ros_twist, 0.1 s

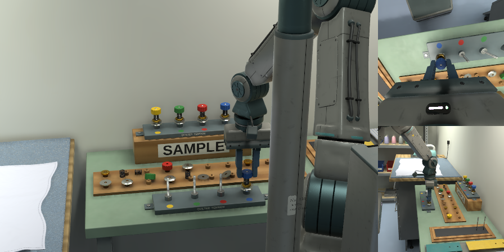R 460 33 73, 0 1 -100, 14 99 1, 26. Base. Camera -845 465 791, 90 -20 -40, -22 -97 -2

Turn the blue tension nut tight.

twist: {linear: {x: 0.000, y: 0.000, z: 0.000}, angular: {x: 0.00, y: 0.00, z: -2.01}}
gripper: {position: 0.000}
cmd_vel: {linear: {x: 0.000, y: 0.000}, angular: {z: 0.00}}
